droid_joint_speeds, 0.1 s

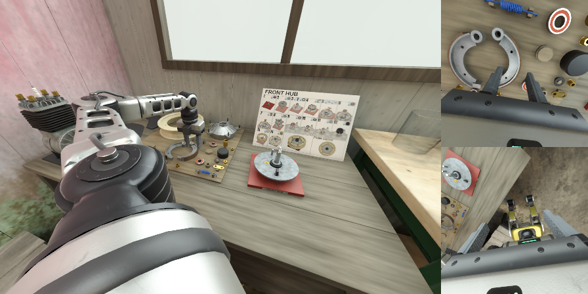R joints 163 -9 -133 53 -7 109 -135, 340 25 488, 0 0 -100, 0 -100 0, 110. L joints 90 103 -97 82 91 -83 20, 265 635 65, 0 0 -100, 65 -76 0, 47. Torso joints 357. Base. Head 60 35. Camera 85 76 449, 42 71 -57, 86 -51 0

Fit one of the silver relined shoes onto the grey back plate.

[0.00, -0.01, 0.00, -0.01, 0.00, 0.01, 0.00, 0.00, -0.07, -0.03, -0.14, -0.03, 0.05, 0.20, -0.01, 0.58, -0.001, 0.000, 0.000, 0.00, 0.00, 0.00]
